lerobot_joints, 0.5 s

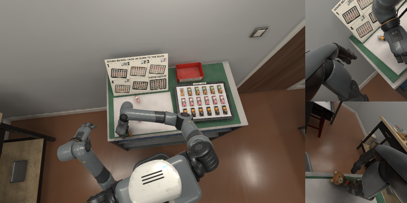R joints 39 19 -56 88 84 -80 -72, 400 83 924, -9 6 -99, -66 75 10, 11, tips 17 27 123, 25 65 125, 6 44 75, -13 40 67. L joints -2 1 6 144 22 -109 -19, 419 249 1111, 0 -1 -100, -89 45 0, 96, tips 17 13 122, 29 -106 123, 6 -107 125, -18 -107 121. Torso joints 812. Base. Camera 129 -19 2093, 33 -13 -93, -39 -92 -1
{"right_j1.pos": 39.2, "right_j2.pos": 18.5, "right_j3.pos": -56.0, "right_j4.pos": 88.0, "right_j5.pos": 83.6, "right_j6.pos": -79.6, "right_j7.pos": -71.7, "right_grip.pos": 12, "right_thumb_x.pos": 16.7, "right_thumb_y.pos": 26.7, "right_thumb_z.pos": 123.5, "right_index_x.pos": 25.2, "right_index_y.pos": 65.4, "right_index_z.pos": 124.5, "right_middle_x.pos": 5.6, "right_middle_y.pos": 43.7, "right_middle_z.pos": 74.8, "right_ring_x.pos": -13.1, "right_ring_y.pos": 40.1, "right_ring_z.pos": 66.6, "left_j1.pos": -1.6, "left_j2.pos": 1.5, "left_j3.pos": 6.0, "left_j4.pos": 143.8, "left_j5.pos": 22.0, "left_j6.pos": -108.5, "left_j7.pos": -18.9, "left_grip.pos": 100, "left_thumb_x.pos": 16.9, "left_thumb_y.pos": 12.7, "left_thumb_z.pos": 121.9, "left_index_x.pos": 29.1, "left_index_y.pos": -106.0, "left_index_z.pos": 123.5, "left_middle_x.pos": 5.6, "left_middle_y.pos": -106.9, "left_middle_z.pos": 124.6, "left_ring_x.pos": -18.0, "left_ring_y.pos": -107.0, "left_ring_z.pos": 121.0, "t1.pos": 812.3, "forward.pos": 0.0, "left.pos": 0.0, "turn_left.pos": 0.0}

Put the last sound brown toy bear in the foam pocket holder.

{"right_j1.pos": 38.3, "right_j2.pos": 18.4, "right_j3.pos": -57.0, "right_j4.pos": 91.2, "right_j5.pos": 82.2, "right_j6.pos": -78.8, "right_j7.pos": -68.7, "right_grip.pos": 12, "right_thumb_x.pos": 17.0, "right_thumb_y.pos": 26.7, "right_thumb_z.pos": 123.4, "right_index_x.pos": 25.0, "right_index_y.pos": 65.9, "right_index_z.pos": 124.4, "right_middle_x.pos": 5.6, "right_middle_y.pos": 43.7, "right_middle_z.pos": 75.0, "right_ring_x.pos": -13.1, "right_ring_y.pos": 40.1, "right_ring_z.pos": 66.7, "left_j1.pos": -1.6, "left_j2.pos": 1.5, "left_j3.pos": 6.0, "left_j4.pos": 143.8, "left_j5.pos": 22.0, "left_j6.pos": -108.5, "left_j7.pos": -18.9, "left_grip.pos": 100, "left_thumb_x.pos": 16.9, "left_thumb_y.pos": 12.7, "left_thumb_z.pos": 122.0, "left_index_x.pos": 29.1, "left_index_y.pos": -106.0, "left_index_z.pos": 123.5, "left_middle_x.pos": 5.6, "left_middle_y.pos": -106.9, "left_middle_z.pos": 124.6, "left_ring_x.pos": -18.0, "left_ring_y.pos": -107.0, "left_ring_z.pos": 121.0, "t1.pos": 812.3, "forward.pos": 0.0, "left.pos": -0.1, "turn_left.pos": 0.0}
